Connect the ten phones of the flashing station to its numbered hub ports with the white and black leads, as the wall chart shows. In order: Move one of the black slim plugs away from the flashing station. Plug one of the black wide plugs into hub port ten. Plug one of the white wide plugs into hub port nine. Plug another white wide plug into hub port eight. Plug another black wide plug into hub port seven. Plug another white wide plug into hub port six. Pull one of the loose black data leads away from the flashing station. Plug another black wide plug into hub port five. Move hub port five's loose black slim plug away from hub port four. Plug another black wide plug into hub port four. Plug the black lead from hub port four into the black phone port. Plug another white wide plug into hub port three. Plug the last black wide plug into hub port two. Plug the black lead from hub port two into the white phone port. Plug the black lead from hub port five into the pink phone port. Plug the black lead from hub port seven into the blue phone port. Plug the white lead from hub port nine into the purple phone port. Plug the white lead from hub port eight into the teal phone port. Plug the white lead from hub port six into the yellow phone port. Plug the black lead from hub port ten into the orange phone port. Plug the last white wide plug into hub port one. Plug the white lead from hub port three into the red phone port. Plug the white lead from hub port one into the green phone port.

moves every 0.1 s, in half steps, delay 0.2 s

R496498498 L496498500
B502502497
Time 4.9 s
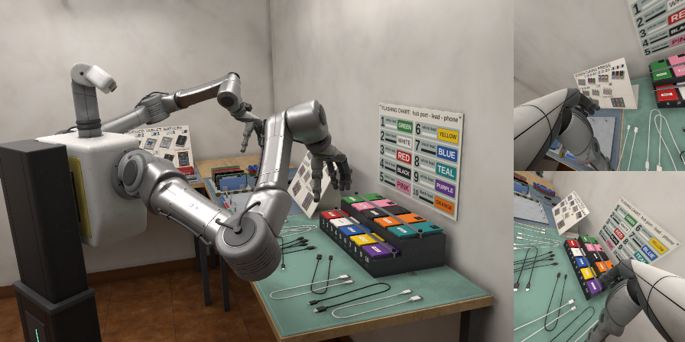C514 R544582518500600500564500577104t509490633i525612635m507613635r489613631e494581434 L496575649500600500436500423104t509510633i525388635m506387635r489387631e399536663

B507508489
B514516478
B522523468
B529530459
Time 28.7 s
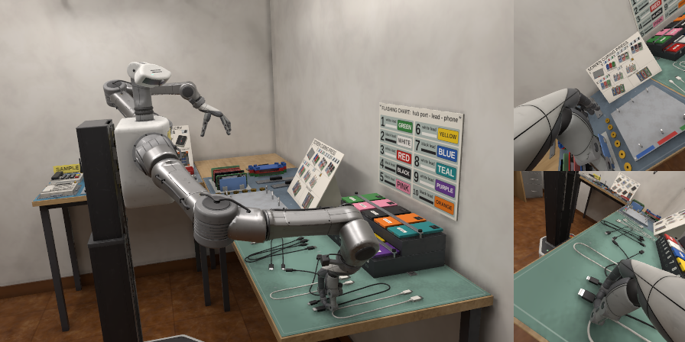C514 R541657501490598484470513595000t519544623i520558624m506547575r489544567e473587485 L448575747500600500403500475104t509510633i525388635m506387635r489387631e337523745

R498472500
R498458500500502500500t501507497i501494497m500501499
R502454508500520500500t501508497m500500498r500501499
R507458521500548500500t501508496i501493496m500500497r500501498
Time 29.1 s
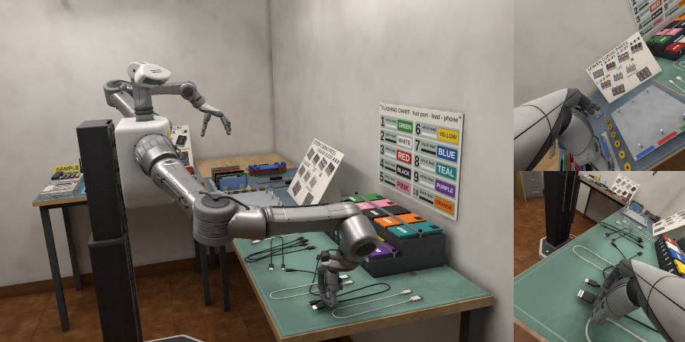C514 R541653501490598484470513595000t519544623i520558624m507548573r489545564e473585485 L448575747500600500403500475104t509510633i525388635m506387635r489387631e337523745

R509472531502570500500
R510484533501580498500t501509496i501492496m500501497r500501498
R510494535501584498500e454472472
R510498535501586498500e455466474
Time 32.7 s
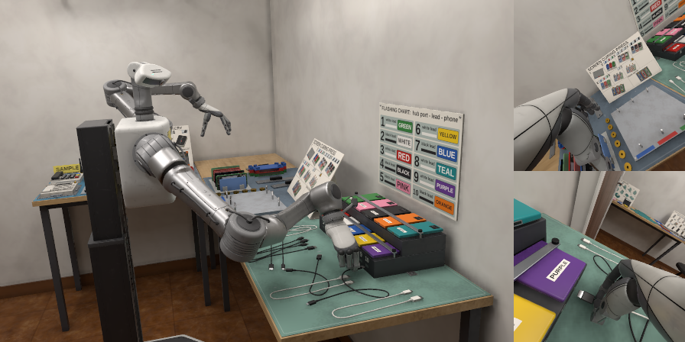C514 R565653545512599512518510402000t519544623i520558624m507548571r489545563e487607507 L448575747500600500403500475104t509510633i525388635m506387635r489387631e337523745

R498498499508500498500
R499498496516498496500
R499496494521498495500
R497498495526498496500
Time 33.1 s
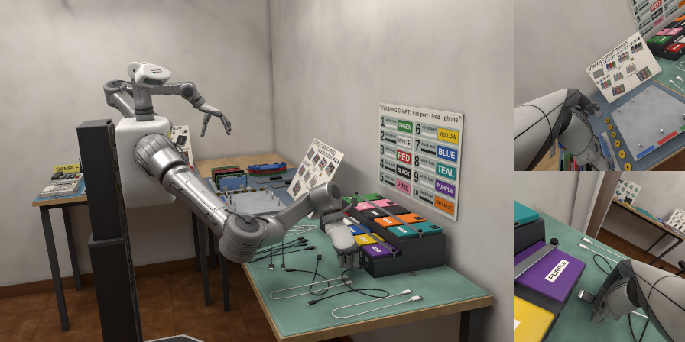C514 R565653545513598516518514403000t519544623i519558624m507548571r489545564e486607506 L448575747500600500403500475104t509510633i525388635m506387635r489387631e337523745

R499498496528496495500
R499498496528498495500t501506497m500500501
R499498496524498496500
R499498496520498497500
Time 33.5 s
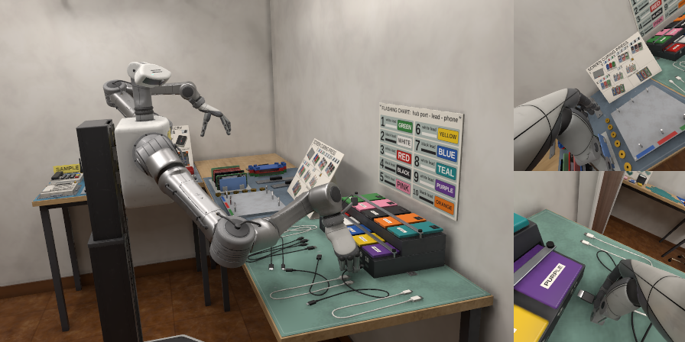C514 R565652545515593535521531407000t519544623i519558624m507548571r489545564e481608501 L448575747500600500403500475104t509510633i525388635m506387635r489387631e337523745

R499498496512500499500t501506498
R498498499
hold
hold
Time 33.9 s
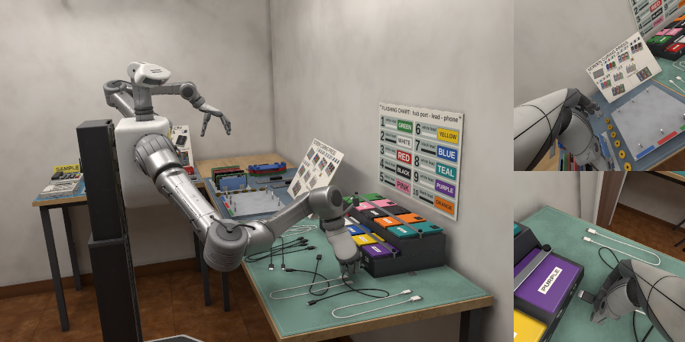C514 R565652545516588545521542412000t519544623i519558624m507547572r489545564e476608498 L448575747500600500403500475104t509510633i525388635m506387635r489387631e337523745

hold
R504498501497498507500
R509500504497498513500
R509500504498500511500
R507500503499500504500e516490506
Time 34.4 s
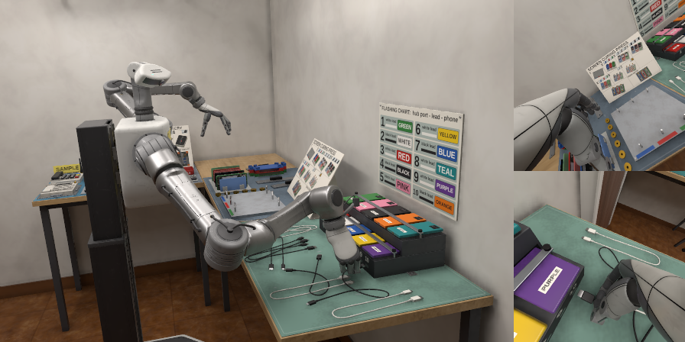C514 R566652545514588545521542412000t519545623i519558624m507547572r489545564e478608499 L448575747500600500403500475104t509510633i525388635m506387635r489387631e337523745

R506496501e511492504
R506496499
R506498501
R507498503t501506497i501495498
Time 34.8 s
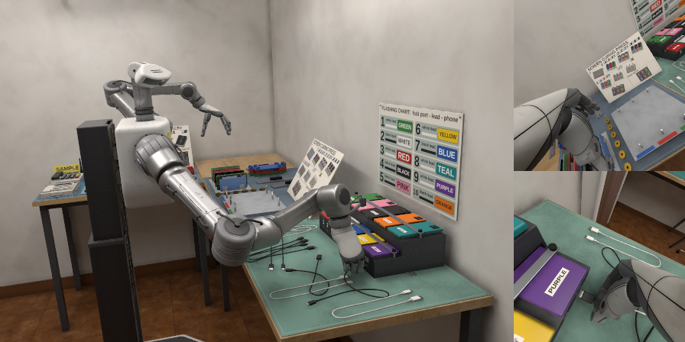C514 R568652546509589544519542411000t519545623i519558624m507547572r489545564e481606501 L448575747500600500403500475104t509510633i525388635m506387635r489387631e337523745

R505498503t501507496i501494497m500500499
Rt501508496i501493496m500501498r500501498
Rt501509496i501492496m500501497
Rt501510496i502491496r500501498
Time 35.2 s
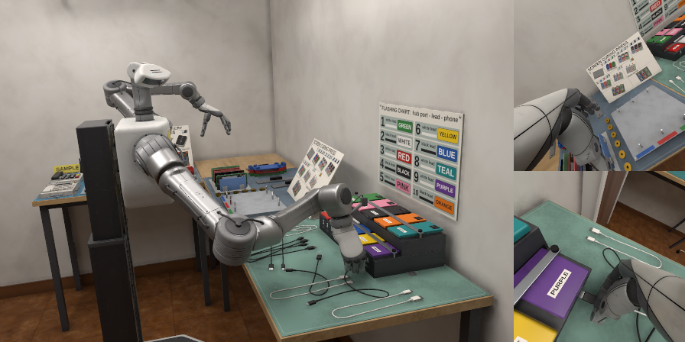C514 R569652546509589544519542411000t519545623i519558624m507547572r489545564e482606502 L448575747500600500403500475104t509510633i525388635m506387635r489387631e337523745

Rt501510496m500500498
Rt501510496r500500499
Rt501510496
hold
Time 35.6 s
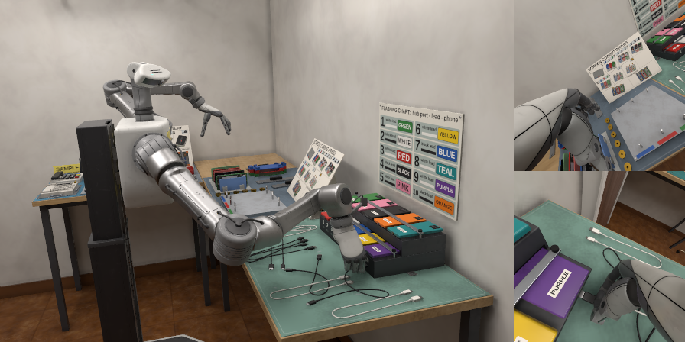C514 R569652546509589544519542411000t519545623i520558624m507548569r489546561e482606502 L448575747500600500403500475104t509510633i525388635m506387635r489387631e337523745

R502498501
R509498502
R514498505
R515498505
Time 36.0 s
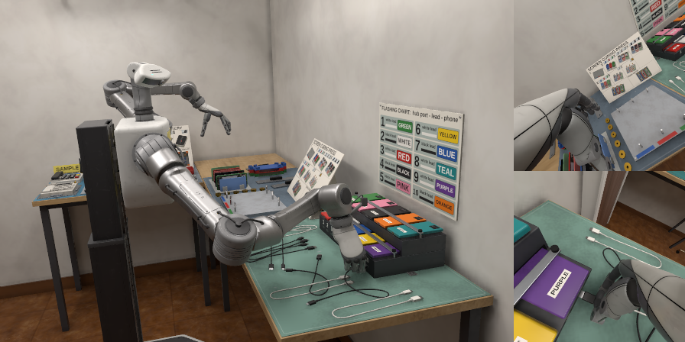C514 R569652546509589544519542411000t519545623i520558624m507548568r489546561e482606502 L448575747500600500403500475104t509510633i525388635m506387635r489387631e337523745

R515498505
hold
hold
R504498501
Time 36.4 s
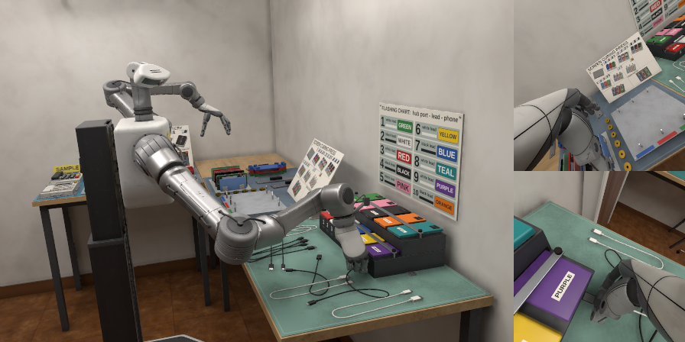C514 R570652546509589544519542411000t519545623i520558624m507548568r489546561e484606503 L448575747500600500403500475104t509510633i525388635m506387635r489387631e337523745

R500498500
R496498499
R491498498
hold
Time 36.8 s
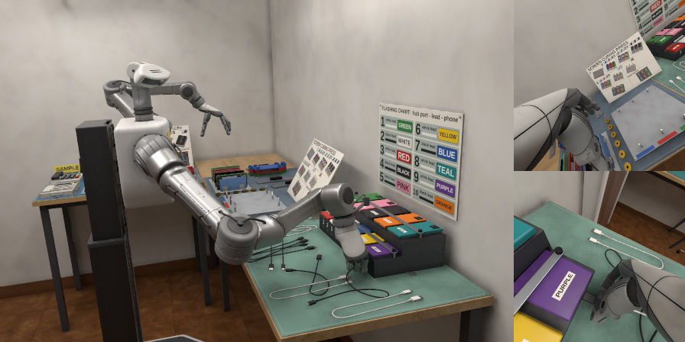C514 R570652546510589544519542411000t519545623i520558624m507548568r489546561e483606503 L448575747500600500403500475104t509510633i525388635m506387635r489387631e338523745

Rt501509496
Rt501510495i501490495
Rt501510495
Rt501510495
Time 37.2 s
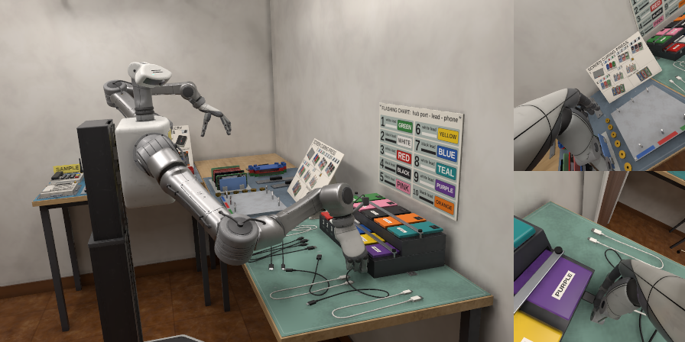C514 R570652546510589544519542411000t519545623i520558625m507548568r489546561e483606502 L448575747500600500403500475104t509510633i525388635m506387635r489387631e337523745

Rt501510495
R498498499
hold
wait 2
R498498499
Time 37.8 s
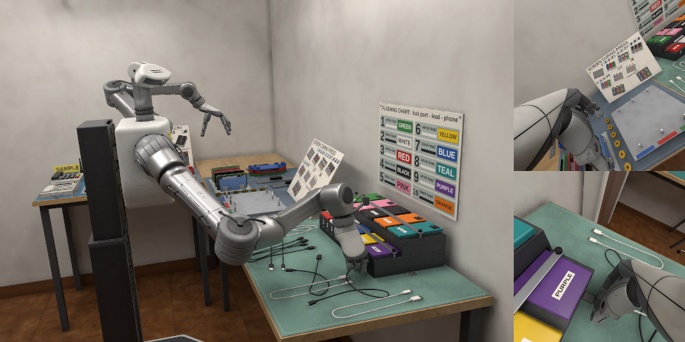C514 R570652546510589544519542411000t519545623i519558624m507548568r489546561e483606502 L448575747500600500403500475104t509510633i525388635m506387635r489387631e337523745

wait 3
Rt501510495
Rt501508496i502493496m500500501
Rt500500498i500500498m500499505r500498505
Rt499492499i499507499m500499511r500498508
R498498500t498490500i498509500r500499508
Rt499491500i499508501r500499506
Rm500500502
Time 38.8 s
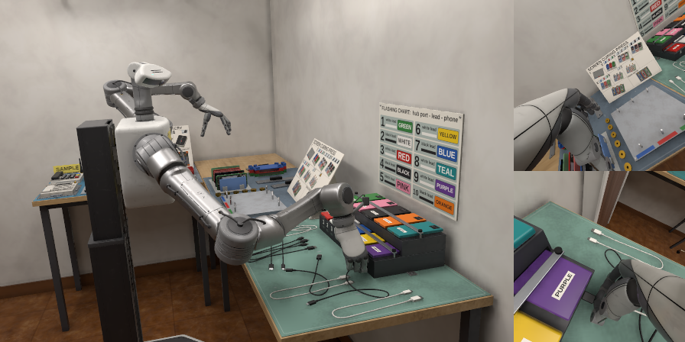C514 R570652546510589544519542411000t518543622i519559623m507547573r489544565e483606502 L448575747500600500403500475104t509510633i525388635m506387635r489387631e337523745

Ri500501500m500500502
hold
hold
hold
R496494499
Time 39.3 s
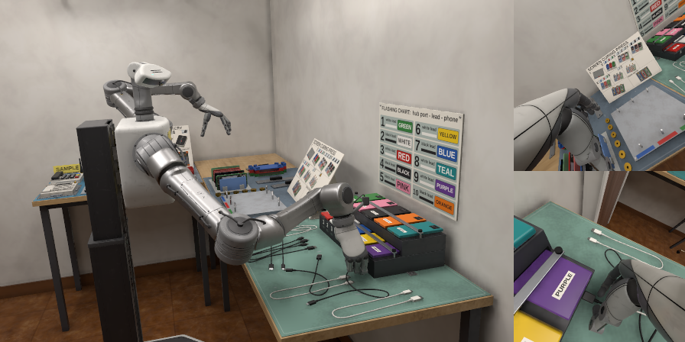C514 R570652546510589544519542411007t517534622i518567624m507547580r489543571e483606503 L448575747500600500403500475104t509510633i525388635m506387635r489387631e337523745

R491486496
R477468491492500500500
R458446487481500498500e496470476
R433452479462502497500e496448464
R410482468441504495500e498438466
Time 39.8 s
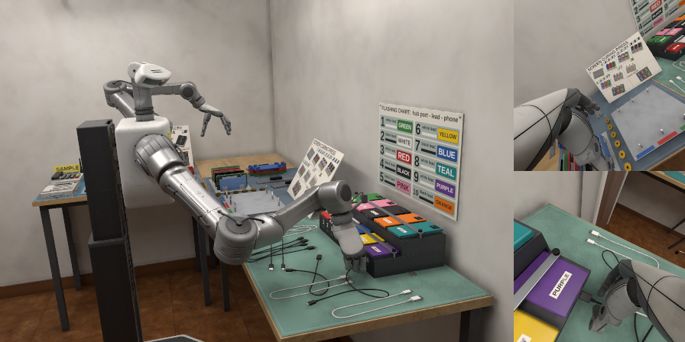C514 R568649545510590542519540410007t517534622i518567624m507547580r489543571e482605501 L448575747500600500403500475104t509510633i525388635m506387635r489387631e337523745

R416506467448504496500e494460477
R443516475471502499500e489488486
R470516485
hold
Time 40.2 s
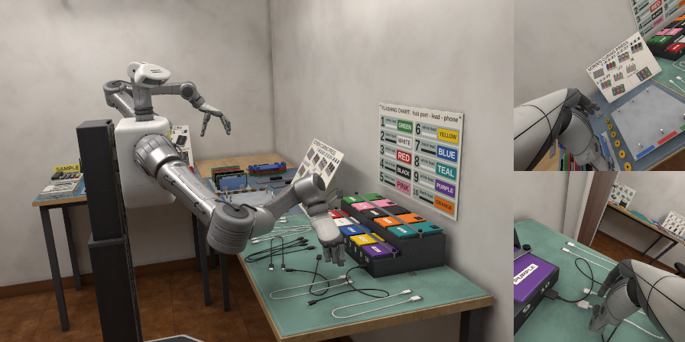C514 R552644538515598509518507402007t517534622i518567624m507547581r489543571e481595494 L448575747500600500403500475104t509510633i525388635m506387635r489387631e337523745

hold
R498498500
hold
hold
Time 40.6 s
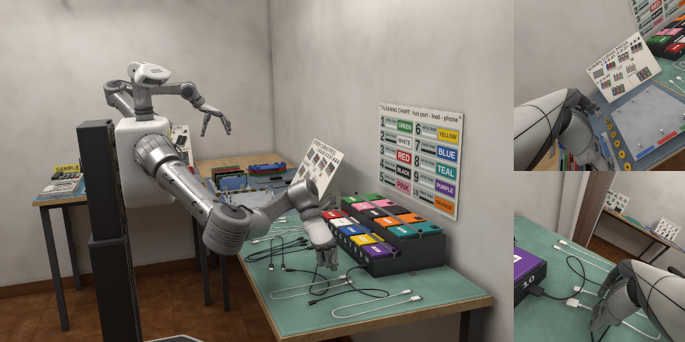C514 R548646536514599505517503402007t517534622i518567624m507547581r489543571e479595492 L448575747500600500403500475104t509510633i525388635m506387635r489387631e337523745

R500500500
R506508501498496500500
R513516501498490500500
R520528506500484500500
R524538507502480500500
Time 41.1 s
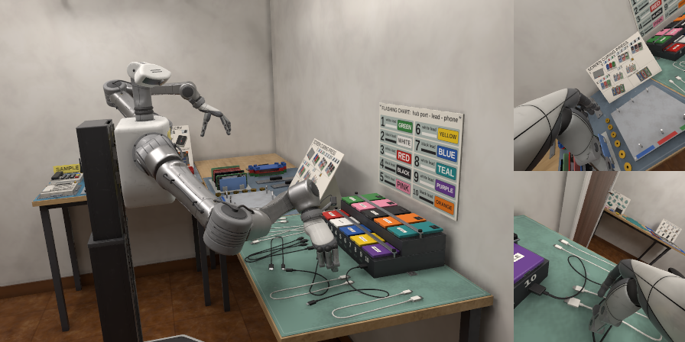C514 R549648536513599505520502402007t517534622i518567624m507547581r489543571e479595493 L448575747500600500403500475104t509510633i525388635m506387635r489387631e337523745

R517536504500486500500
R506526501500494498500
R500512500
hold
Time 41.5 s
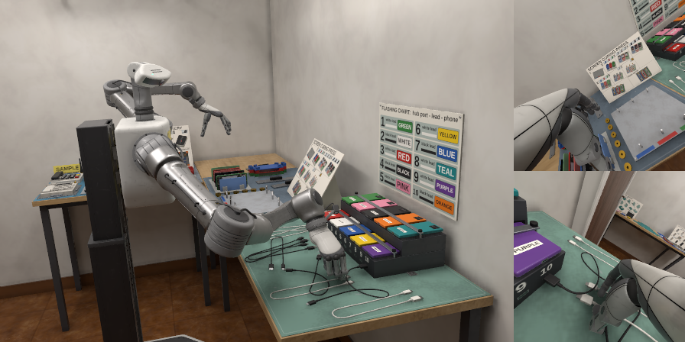C514 R554654538512599506530502405007t517534622i518567624m507547581r489543571e480597494 L448575747500600500403500475104t509510633i525388635m506387635r489387631e337523745

hold
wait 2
R500500498
R500504498
R498506500
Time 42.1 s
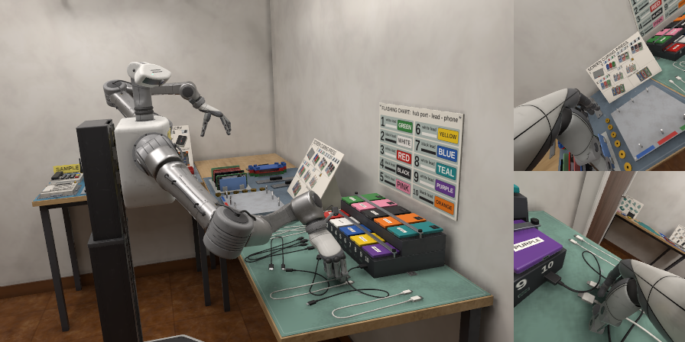C514 R554656538513599506530502405007t517534622i518567624m507547581r489543571e479598494 L448575747500600500403500475104t509510633i525388635m506387635r489387631e337523745

R498506500
R498506500
R498506500
R498508500
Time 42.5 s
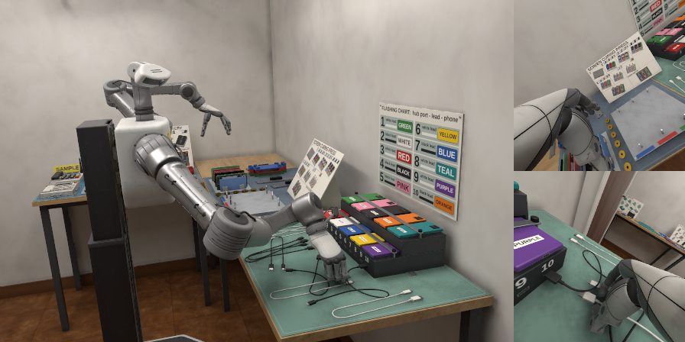C514 R554657538513599506530502405007t517534622i518567624m507547581r489543571e479599495 L448575747500600500403500475104t509510633i525388635m506387635r489387631e337523745

R498498500
R498498500
hold
hold
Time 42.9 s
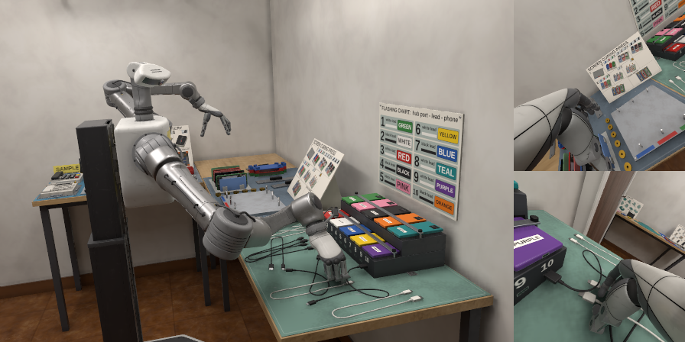C514 R554658537513599506530502405007t517534622i519567623m507547581r489543571e479599495 L448575747500600500403500475104t509510633i525388635m506387635r489387631e337523745

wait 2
Rt500502500i500498500
Rt501505500i501495500
hold
R498500499t501505500i500495500
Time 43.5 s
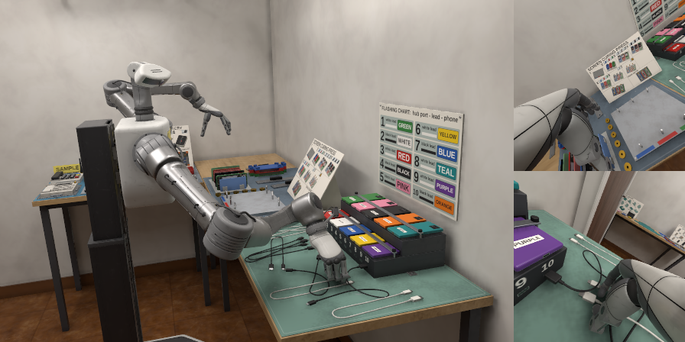C514 R554657538513599506530502405006t517535622i519566624m507547581r489543571e479599495 L448575747500600500403500475104t509510633i525388635m506387635r489387631e337523745

Rt501505500i500496500
Rt501505500i500496500
R498500500t501505500i501496500
Rt500501500i500499500
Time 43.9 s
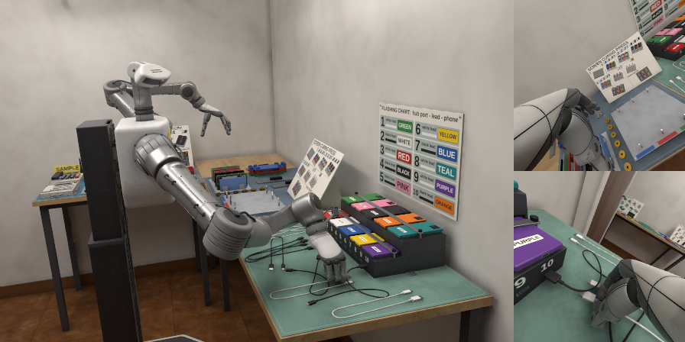C514 R554657537513599506530502405000t518541622i519560623m507547581r489543571e479599495 L448575747500600500403500475104t509510633i525388635m506387635r489387631e337523745

Rt501504498i501496498m500500498r500500499
Rt501508497i501492497m500500496r500500497
Rt501509496i501491496
Rt501508497m500500496r500500497
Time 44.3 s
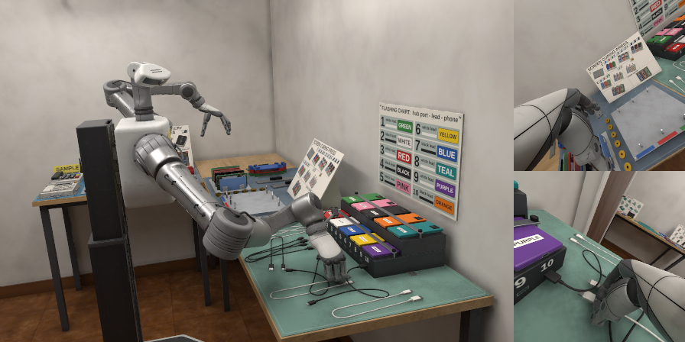C514 R554658538513599506530502405000t518543622i520560623m507547579r489543571e479599495 L448575747500600500403500475104t509510633i525388635m506387635r489387631e337523745

Rt501508497m500500497r500500497
Rt501508497m500500497r500500497
R498496500t501508497m500500497r500500497
R498488500
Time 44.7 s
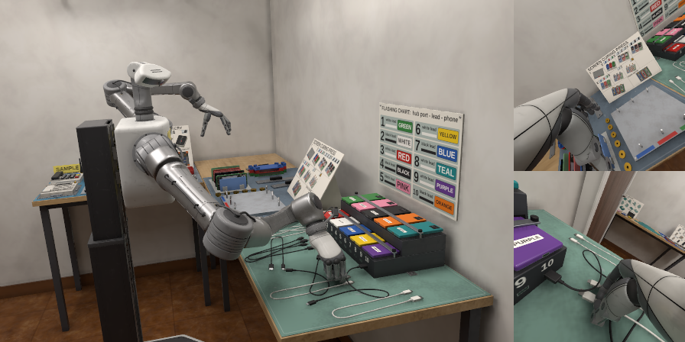C514 R554658538513599506530502405000t518543622i519558623m507547575r489543566e479599495 L448575747500600500403500475104t509510633i525388635m506387635r489387631e337523745

R500474498t501508497m500500497r500501497
R500460500
R498454517500504500500t501508497m500500497r500501498
R494458553500514500500
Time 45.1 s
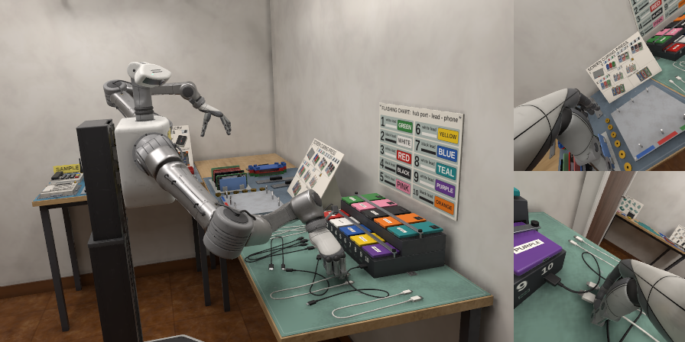C514 R554654538513599506530502405000t518543622i519558623m507547571r489544563e479598494 L448575747500600500403500475104t509510633i525388635m506387635r489387631e337523745

R503474575498520500500t501508497m500501498r500501498e556520563
R529504571498516500500e560520572
R547524551498510500500
R541526527t501508497m500501499r500501500
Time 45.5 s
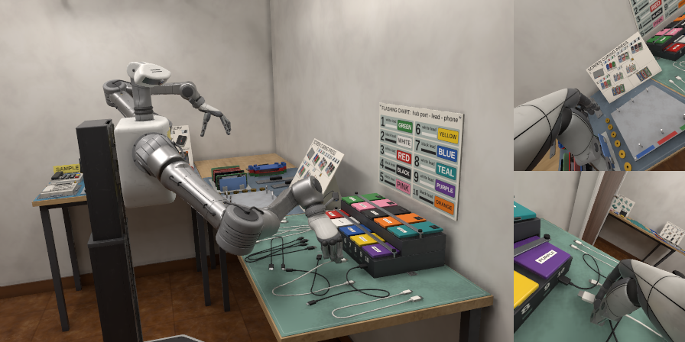C514 R555647549514599505521502402000t518543622i519559624m507548569r489545561e486599501 L448575747500600500403500475104t509510633i525388635m506387635r489387631e337523745

R527516510
R511506502
hold
hold
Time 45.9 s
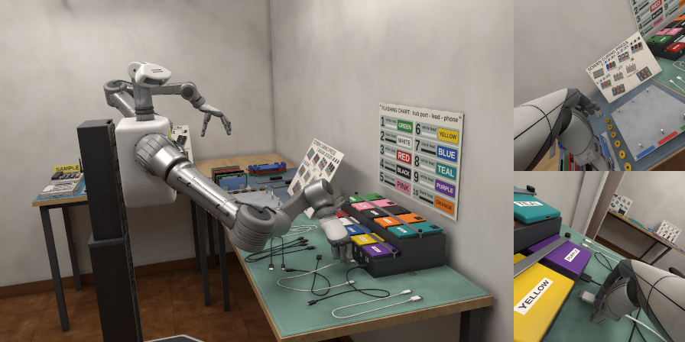C514 R562652554513599503518501402000t518543622i519559624m507549568r489546560e493603511 L448575747500600500403500475104t509510633i525388635m506387635r489387631e337523745

hold
hold
hold
R500500498504500493500
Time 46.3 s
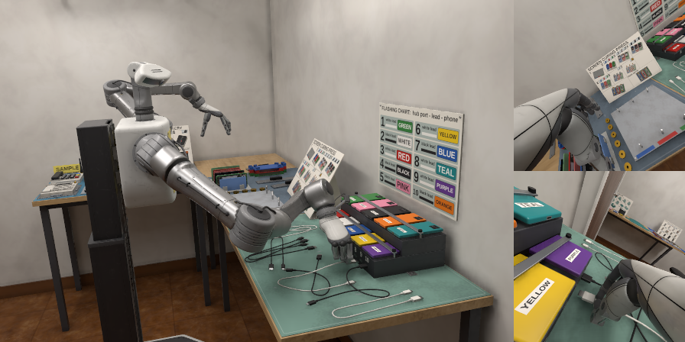C514 R563652555514599504518501402000t518543622i519559624m507549568r489546560e493603512 L448575747500600500403500475104t509510633i525388635m506387635r489387631e337523745

R501502498507500488500
R503502497509500486500
R504502499509500487500
R504500501506500492500
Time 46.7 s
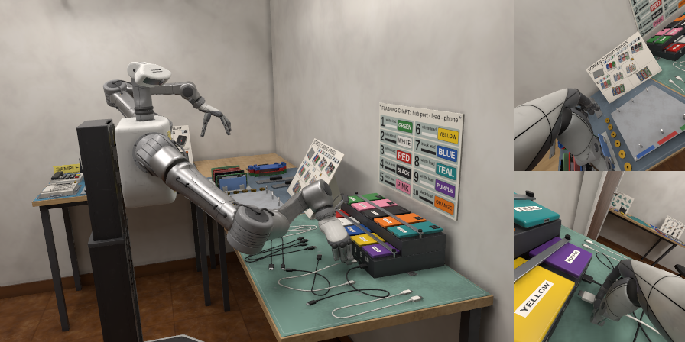C514 R564653555519598507518504402000t518543622i519559624m507549568r489546560e492603510 L448575747500600500403500475104t509510633i525388635m506387635r489387631e337523745

R504500501
R506500501
R506498501
R506498501500500498500
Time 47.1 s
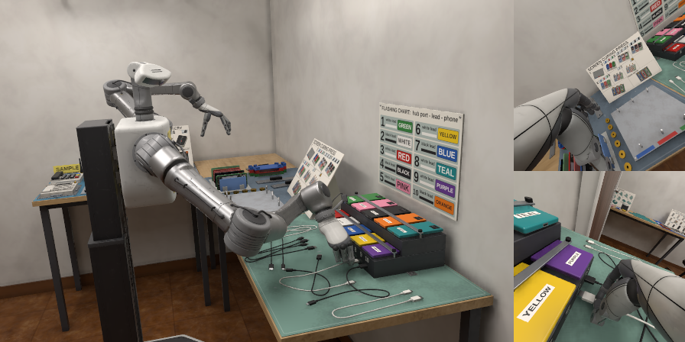C514 R565653555524597511518506402000t518543622i519559624m507549568r489546560e490604509 L448575747500600500403500475104t509510633i525388635m506387635r489387631e337523745

R507498503
hold
hold
R504498499
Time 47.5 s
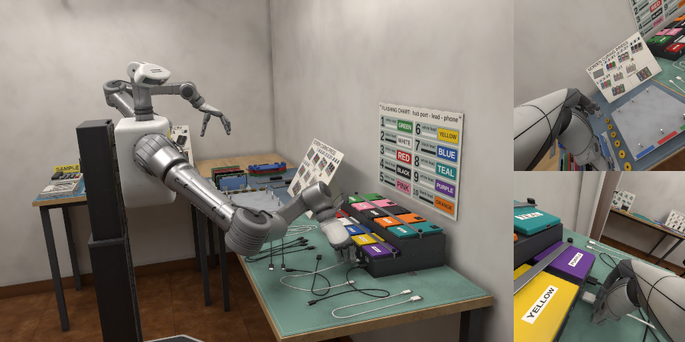C514 R566653555524596510518506402000t519544622i519559624m507549568r489546560e491604510 L448575747500600500403500475104t509510633i525388635m506387635r489387631e337523745

hold
hold
hold
R509498502
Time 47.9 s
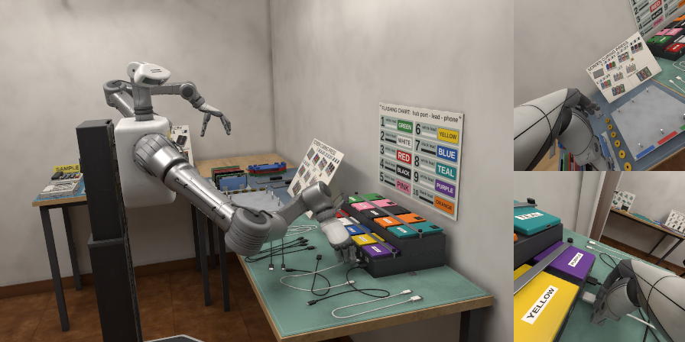C514 R566653555524596510518506402000t519544622i519559624m507549568r489546560e491604510 L448575747500600500403500475104t509510633i525388635m506387635r489387631e337523745

R515498503
R517496504
R517498504t500505498i501496498m500499501
R513498503m500499503r500499502
